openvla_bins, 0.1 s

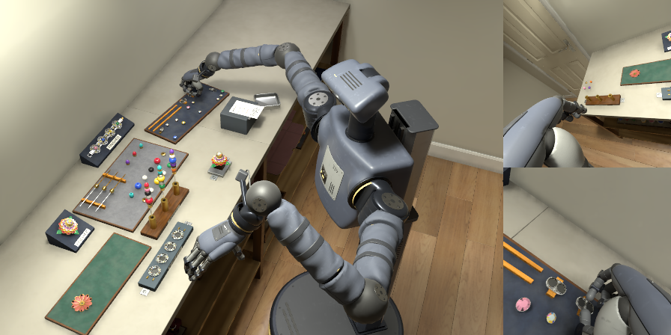R -246 -299 2340, -4 71 70, -85 -39 34, 6, tips 18 31 107, 18 61 108, 7 44 67, -10 40 59, -21 40 54. L -81 213 1288, -1 72 69, 96 -19 20, 96, tips 15 12 123, 21 -106 124, 4 -106 125, -13 -107 122, -28 -104 102. Base. Camera 1420, 1 -72 -69

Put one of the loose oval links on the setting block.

128 126 127 128 128 128 0 128 128 128 128 128 128 128 128 127 128 129 127 128 128 128 128 128 128 128 128 128 255 128 128 128 128 128 128 128 128 128 128 128 128 128 128 128 128 128 128
